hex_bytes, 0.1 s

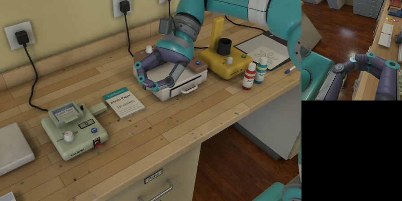R 6 376 439, -41 56 -72, -87 -2 49, 0, tips 0 22 106, 10 12 103, -10 12 103. Camera 702, 0 66 75, 100 0 0

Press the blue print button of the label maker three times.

7EC81E8117E580D7F4FFF8008167F3800800800800800800
